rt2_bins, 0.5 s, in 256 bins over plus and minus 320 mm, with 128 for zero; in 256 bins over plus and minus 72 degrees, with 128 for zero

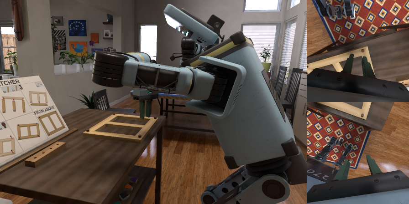R 299 -151 1052, 0 0 -100, 71 -70 0, 50. L 359 185 938, 2 1 -100, 27 96 1, 26. Base. Camera -117 993 1201, 46 -86 -21, -88 -48 3

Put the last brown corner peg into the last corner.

0 128 128 128 128 128 128 139 122 120 141 128 128 128 196 128 128 128
